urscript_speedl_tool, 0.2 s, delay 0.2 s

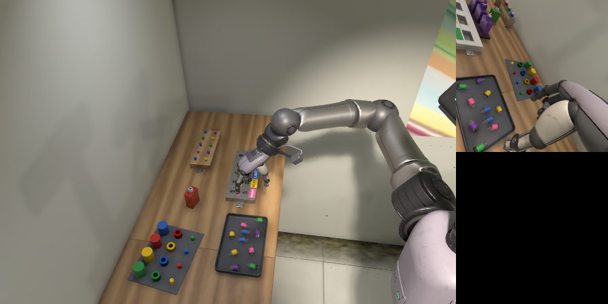R 23 702 653, 1 100 -6, -96 0 -28, 47, tips 13 -1 105, 13 79 105, 5 37 63, -9 33 56. Base. Camera 889, -4 66 75, 100 6 0

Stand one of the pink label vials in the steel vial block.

speedl(in_tool([0.039, 0.031, 0.216, -0.14, 0.52, 0.44]), a=5)
rq_move(188)
set_thumb([0.000, 0.041, -0.001])
set_index([0.000, -0.030, 0.000])
set_middle([0.000, 0.000, 0.000])
set_ring([0.000, 0.000, 0.000])
set_base([0.000, 0.000, 0.00])
